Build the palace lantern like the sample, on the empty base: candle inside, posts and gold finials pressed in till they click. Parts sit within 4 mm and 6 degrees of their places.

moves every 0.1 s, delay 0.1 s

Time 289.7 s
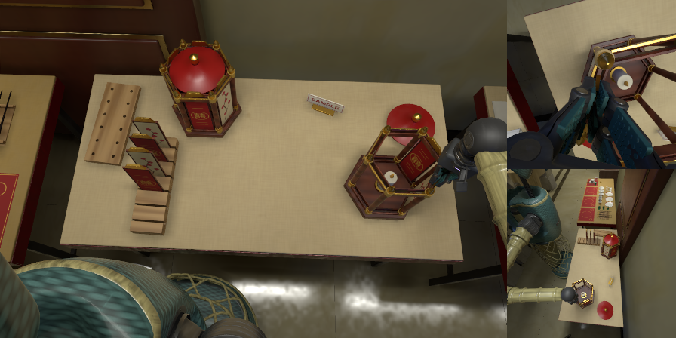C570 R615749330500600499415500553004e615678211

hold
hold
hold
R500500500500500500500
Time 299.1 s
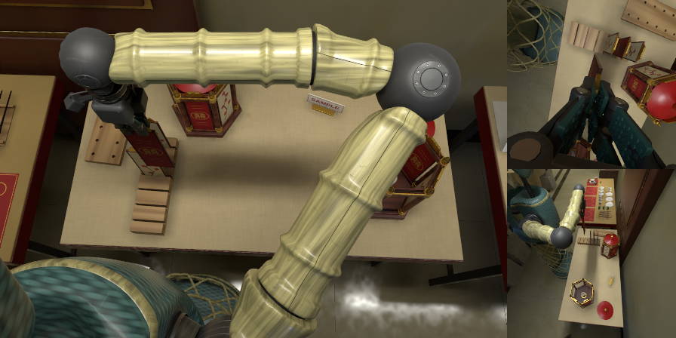C570 R442682335499600500508500600004e561629321

R564493494500499499500e555516457
R566499494e554520453
R566500494e551521449
R565501494e547521447
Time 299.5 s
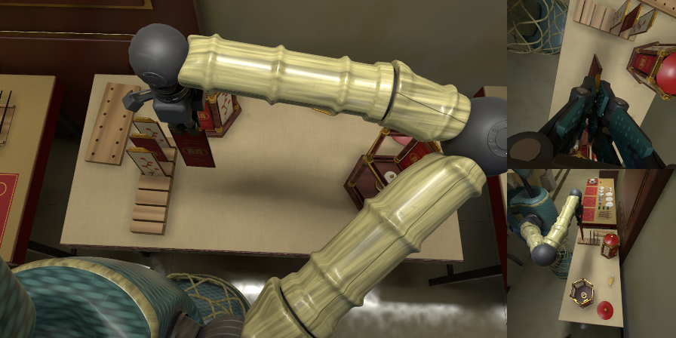C570 R470680333499600501507499600004e585637300

R564501494e543522445
R565501494e539522442
R565501494500499499500e534524442
R565501494e530525442
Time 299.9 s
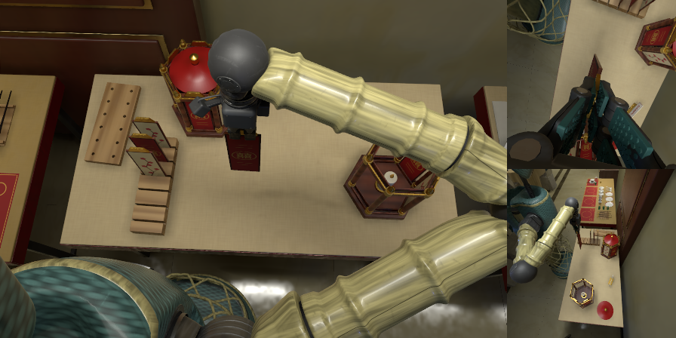C570 R501680330499600501506499600004e602647276

R565501494
R565501494
R564501494
R562501494
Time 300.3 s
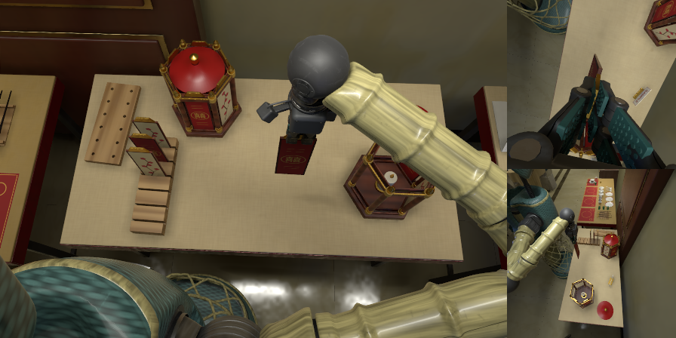C570 R525680327499600501506499600004e612657251

R560500495500499499500
R557500495
R556501495
R552501495
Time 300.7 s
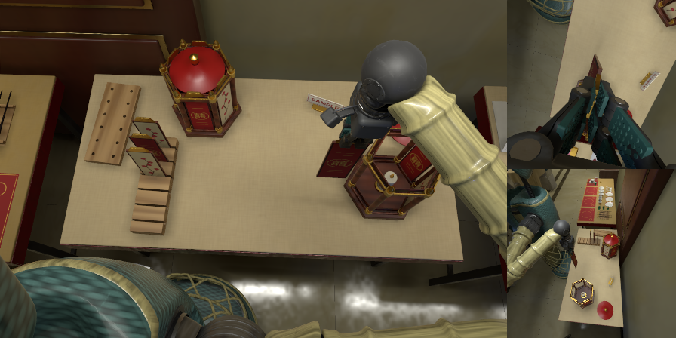C570 R553680325499600501505499600004e615664232

R550501495
R546500496
R543500496
R540501496
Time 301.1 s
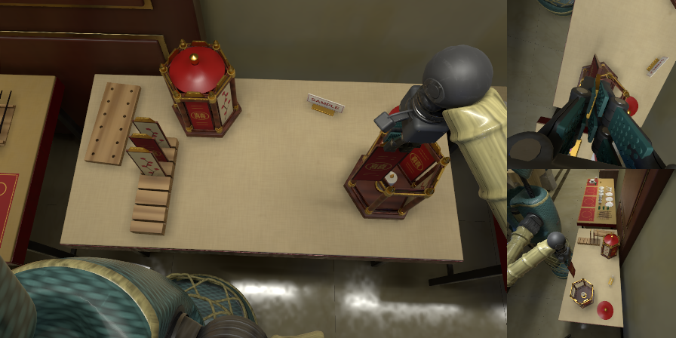C570 R570680323499600501505499600004e615668221

R538501497
R536501497500499499500
R533501497
R528503497
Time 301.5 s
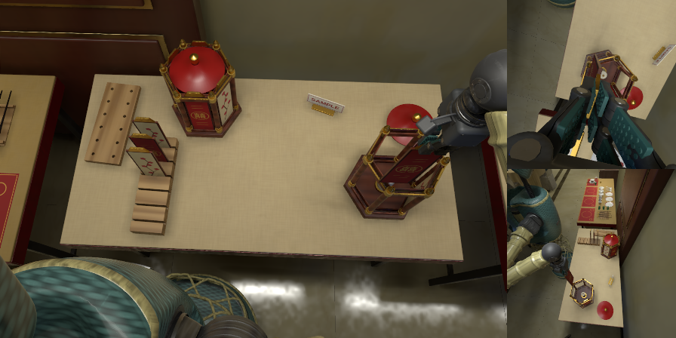C570 R587681321499600501504499600004e615671215

R525506498
R520510498
R515513499
R508514499500500499500
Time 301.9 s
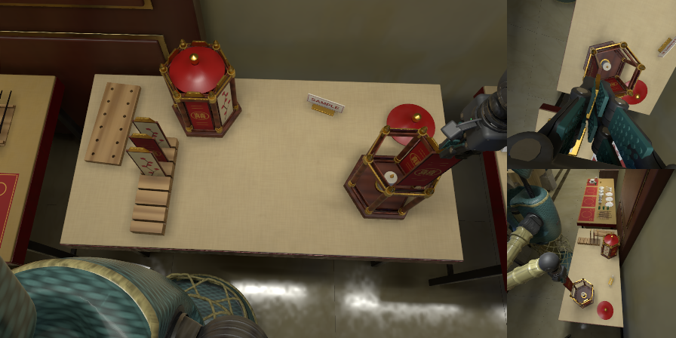C570 R595685321499600501504500600004e615673211

R503514499
R500512500
R498509500
R498504500
